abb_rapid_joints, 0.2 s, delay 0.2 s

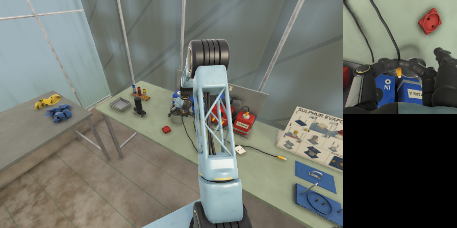R joints 19 42 -1 93 4 40 -74, 765 -238 959, 9 0 -100, 62 78 6, 0, tips 0 -13 157, 30 95 176, 0 5 160, -30 94 176. Torso joints 545. Base. Head -23 41. Camera 18 170 1705, 70 -30 -65, -39 -92 0
MoveAbsJ [18.5,41.6,-1.3,93.4,4.4,40.2,-74.0], vmax, fine, tool0;
g_MoveTo 0.0;
Set_thumb [0.0,-12.8,157.5];
Set_index [30.3,95.0,176.0];
Set_middle [0.0,5.3,160.3];
Set_ring [-30.3,94.3,176.2];
Set_torso [545.0];
Set_base [0.0,0.0,0.0];
Set_head [-23.1,40.9];

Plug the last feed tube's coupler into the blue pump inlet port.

MoveAbsJ [17.1,46.4,-6.2,85.7,7.5,41.7,-60.8], vmax, fine, tool0;
Set_thumb [0.0,8.8,141.5];
Set_index [30.3,94.7,176.1];
Set_middle [0.0,-29.0,130.3];
Set_ring [-30.3,94.4,175.8];
